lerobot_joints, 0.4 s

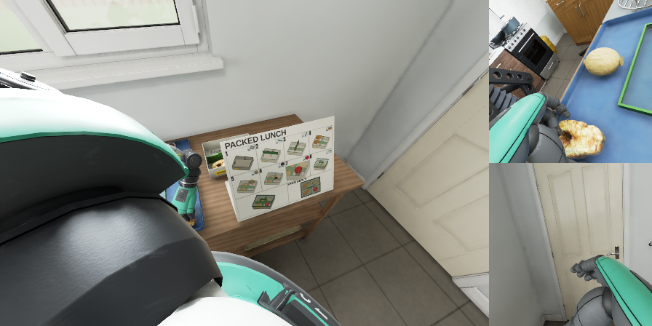R joints -11 124 37 137 53 -59 143, 472 -161 1376, 67 44 -60, 69 -65 30, 96, tips 15 -12 123, 21 106 124, 4 106 125, -13 107 122, -28 104 102. L joints 54 94 -102 119 -84 73 41, 119 379 888, 0 1 -100, 92 38 0, 49, tips 15 -3 124, 15 -91 125, 6 -43 74, -10 -40 66, -21 -39 59. Torso joints 397. Base. Head 40 48. Camera 66 51 1454, 50 43 -75, 64 -77 -1
{"right_j1.pos": -11.1, "right_j2.pos": 124.3, "right_j3.pos": 37.1, "right_j4.pos": 137.0, "right_j5.pos": 52.7, "right_j6.pos": -59.2, "right_j7.pos": 143.2, "right_grip.pos": 100, "right_thumb_x.pos": 14.9, "right_thumb_y.pos": -12.0, "right_thumb_z.pos": 123.1, "right_index_x.pos": 21.1, "right_index_y.pos": 105.6, "right_index_z.pos": 124.2, "right_middle_x.pos": 3.9, "right_middle_y.pos": 106.3, "right_middle_z.pos": 125.3, "right_ring_x.pos": -12.5, "right_ring_y.pos": 106.7, "right_ring_z.pos": 121.6, "right_little_x.pos": -28.1, "right_little_y.pos": 104.4, "right_little_z.pos": 102.2, "left_j1.pos": 54.3, "left_j2.pos": 94.5, "left_j3.pos": -101.9, "left_j4.pos": 119.2, "left_j5.pos": -84.2, "left_j6.pos": 73.0, "left_j7.pos": 40.9, "left_grip.pos": 51, "left_thumb_x.pos": 14.8, "left_thumb_y.pos": -3.0, "left_thumb_z.pos": 124.4, "left_index_x.pos": 15.0, "left_index_y.pos": -90.9, "left_index_z.pos": 125.1, "left_middle_x.pos": 6.1, "left_middle_y.pos": -43.2, "left_middle_z.pos": 73.9, "left_ring_x.pos": -10.1, "left_ring_y.pos": -40.0, "left_ring_z.pos": 66.0, "left_little_x.pos": -21.0, "left_little_y.pos": -39.2, "left_little_z.pos": 59.3, "t1.pos": 396.9, "forward.pos": 0.0, "left.pos": 0.0, "turn_left.pos": 0.0, "pan.pos": 40.0, "tilt.pos": 48.0}

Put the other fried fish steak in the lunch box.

{"right_j1.pos": -11.2, "right_j2.pos": 124.3, "right_j3.pos": 37.1, "right_j4.pos": 137.0, "right_j5.pos": 52.7, "right_j6.pos": -59.2, "right_j7.pos": 143.2, "right_grip.pos": 100, "right_thumb_x.pos": 14.9, "right_thumb_y.pos": -12.0, "right_thumb_z.pos": 123.1, "right_index_x.pos": 21.1, "right_index_y.pos": 105.6, "right_index_z.pos": 124.3, "right_middle_x.pos": 3.9, "right_middle_y.pos": 106.3, "right_middle_z.pos": 125.3, "right_ring_x.pos": -12.6, "right_ring_y.pos": 106.7, "right_ring_z.pos": 121.6, "right_little_x.pos": -28.2, "right_little_y.pos": 104.3, "right_little_z.pos": 102.2, "left_j1.pos": 54.2, "left_j2.pos": 94.4, "left_j3.pos": -102.0, "left_j4.pos": 119.1, "left_j5.pos": -84.2, "left_j6.pos": 72.9, "left_j7.pos": 40.9, "left_grip.pos": 43, "left_thumb_x.pos": 14.8, "left_thumb_y.pos": -8.0, "left_thumb_z.pos": 124.4, "left_index_x.pos": 15.0, "left_index_y.pos": -84.9, "left_index_z.pos": 125.1, "left_middle_x.pos": 6.2, "left_middle_y.pos": -43.2, "left_middle_z.pos": 74.0, "left_ring_x.pos": -10.2, "left_ring_y.pos": -40.4, "left_ring_z.pos": 65.1, "left_little_x.pos": -20.6, "left_little_y.pos": -39.3, "left_little_z.pos": 59.4, "t1.pos": 396.9, "forward.pos": 0.0, "left.pos": 0.0, "turn_left.pos": 0.0, "pan.pos": 40.0, "tilt.pos": 48.0}
